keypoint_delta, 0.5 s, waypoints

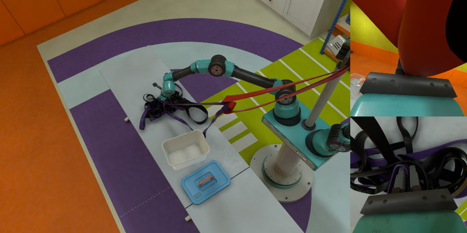R -276 1738 1271, -40 90 19, 45 1 90, 10. L 463 705 610, -63 -30 -72, -75 0 66, 12. Camera 1805, -8 84 54, 100 10 0

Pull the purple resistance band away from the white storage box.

R500505501504501509496500492 L508499491511498490505498498
